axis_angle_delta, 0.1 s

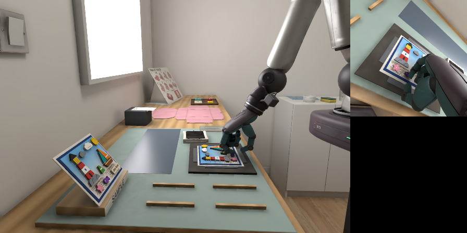R 399 -57 849, -12 4 -99, 95 -30 -13, 5, tips 17 33 106, 17 63 110, 7 43 74, -10 41 66, -21 39 59. Base. Camera 703 597 1123, -16 -96 -22, -99 17 -2

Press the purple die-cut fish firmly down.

position: 1.8 -1.8 0.0; rotation: 0.18 0.95 -0.26 0.3; gripper: 0.6; thumb: 0.0 0.0 0.0; index: 0.0 0.1 0.1; middle: 0.0 0.0 0.0; ring: 0.0 0.0 0.0; little: 0.0 0.0 0.0
base: 0.0 0.0 0.0
